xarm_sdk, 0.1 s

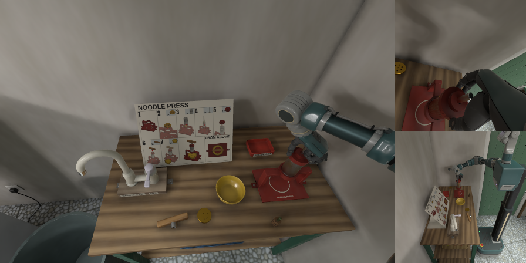R 447 -394 1028, 1 1 -100, -45 -89 -2, 56, tips 10 7 124, 25 80 125, 7 77 126, -10 43 56, -22 42 51. Base. Camera 130 -10 1542, 66 -5 -75, -7 -100 0
arm.set_servo_cartesian([446.9, -394.4, 1027.7, -179.1, 0.0, -26.9])
arm.set_gripper_position(496)
arm.move_thumb(10.5, 7.5, 124.1)
arm.move_index(24.5, 79.6, 125.5)
arm.move_middle(6.7, 77.4, 125.7)
arm.move_ring(-10.0, 42.6, 56.0)
arm.move_little(-21.9, 41.7, 50.7)
base.move(0.0, 0.0, 0.0)

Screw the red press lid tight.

arm.set_servo_cartesian([447.6, -396.6, 1026.7, -179.5, 0.0, -31.9])
arm.set_gripper_position(486)
arm.move_thumb(12.5, 6.8, 124.0)
arm.move_index(24.3, 80.7, 125.5)
arm.move_middle(6.6, 77.3, 125.7)
arm.move_ring(-10.5, 42.1, 56.6)
arm.move_little(-21.2, 40.8, 51.3)
base.move(-0.1, 0.0, 0.0)
